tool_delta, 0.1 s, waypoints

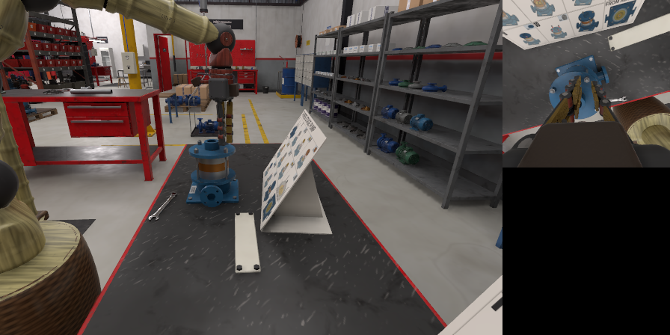R -84 226 840, 0 100 1, -23 1 -97, 22. Camera 435, 0 36 93, 100 -1 0

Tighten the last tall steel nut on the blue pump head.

R504502524500501499500
